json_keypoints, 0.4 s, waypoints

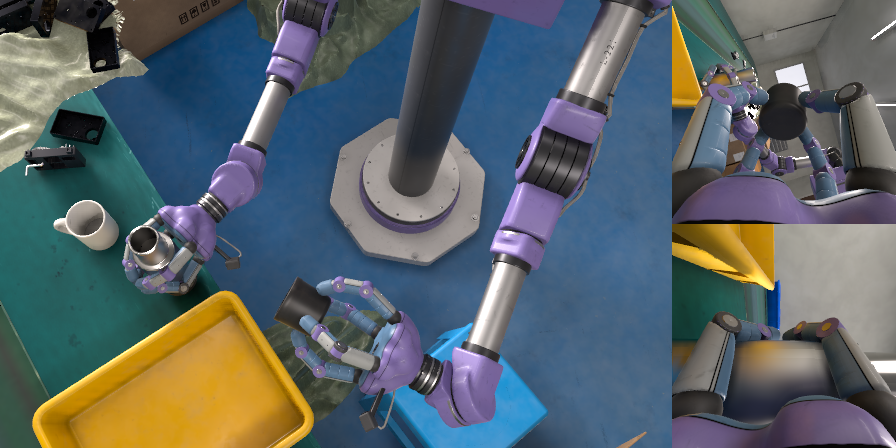R 726 -390 140, 93 -36 0, -25 -65 72, 15, tips 0 -21 168, 13 -2 168, -2 14 168, -12 1 168. L 701 -44 311, -12 -98 18, 54 8 83, 65, tips 0 41 177, 44 0 178, 0 -43 178, -42 0 178. Camera 879 55 1289, -32 -11 -94, -34 94 0
{"right": {"points": [614.1, -347.0, 139.7, 730.5, -378.9, 127.1, 721.8, -401.4, 152.1], "thumb": [0.0, -20.8, 168.1], "index": [12.6, -1.8, 167.8], "middle": [-2.0, 13.5, 168.2], "ring": [-12.1, 0.6, 168.1]}, "left": {"points": [715.6, 73.6, 290.0, 723.9, -40.1, 346.6, 677.7, -47.1, 275.7], "thumb": [0.0, 41.3, 177.2], "index": [43.5, 0.1, 178.2], "middle": [-0.2, -43.2, 178.2], "ring": [-42.1, 0.0, 178.5]}}

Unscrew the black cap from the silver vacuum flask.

{"right": {"points": [614.3, -347.0, 140.3, 728.8, -383.5, 132.7, 723.8, -396.7, 147.3], "thumb": [-2.0, -13.3, 163.6], "index": [1.5, 13.2, 161.3], "middle": [11.5, 0.0, 160.2], "ring": [-3.1, -6.4, 163.6]}, "left": {"points": [715.5, 73.7, 290.2, 719.6, -40.6, 340.4, 681.8, -46.3, 282.5], "thumb": [0.0, 15.7, 165.2], "index": [0.5, -1.1, 155.8], "middle": [-0.9, 0.3, 154.7], "ring": [2.3, -4.4, 153.0]}}
